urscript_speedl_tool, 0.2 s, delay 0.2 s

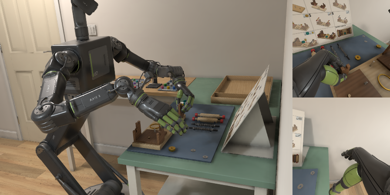R 58 434 961, 44 89 11, 62 -21 -76, 96, tips 15 -12 123, 21 106 124, 4 106 125, -13 107 122, -28 104 102. L 129 535 1381, -38 79 -48, -81 -4 58, 5, tips 15 -34 125, 21 -55 125, 4 -53 125, -12 -50 122, -28 -51 109. Base. Camera 608, -3 31 95, 100 9 0

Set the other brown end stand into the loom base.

speedl(in_tool([0.000, 0.000, 0.000, 0.00, 0.00, 0.00]), a=5) # right
rq_move(0) # right
set_thumb([0.000, 0.000, 0.000]) # right
set_index([0.000, 0.000, 0.000]) # right
set_middle([0.000, 0.000, 0.000]) # right
set_ring([0.000, 0.000, 0.000]) # right
set_little([0.000, 0.000, 0.000]) # right
speedl(in_tool([0.001, 0.000, 0.003, 0.00, 0.00, 0.00]), a=5) # left
rq_move(199) # left
set_thumb([0.000, 0.032, -0.003]) # left
set_index([0.001, -0.036, 0.001]) # left
set_middle([0.000, -0.040, -0.001]) # left
set_ring([-0.001, -0.054, 0.000]) # left
set_little([0.000, -0.045, 0.000]) # left
set_base([0.000, 0.000, 0.00])
